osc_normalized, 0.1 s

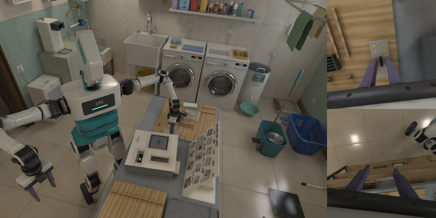R 451 -411 188, 0 0 -100, -41 91 0, 71. L 332 459 26, -1 1 -100, 63 -77 -1, 26. Base. Camera 1150 -323 1105, -61 51 -61, 60 80 7

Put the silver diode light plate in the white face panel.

[0.000, 0.000, 0.000, 0.000, 0.000, 0.000, -0.10, 0.000, 0.000, 0.000, 0.000, 0.000, 0.000, 1.00, 0.000, 0.000, 0.000]
